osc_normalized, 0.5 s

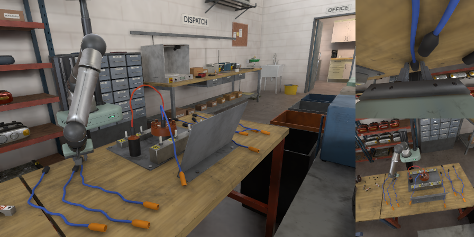R 335 -169 17, -59 20 -78, -32 -95 0, 30. Base. Camera 1250 -479 444, -66 69 -29, 73 68 -5

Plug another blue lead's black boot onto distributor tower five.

[0.031, 0.023, 0.223, -0.016, -0.021, -0.013, 1.00, 0.000, 0.000, 0.000]
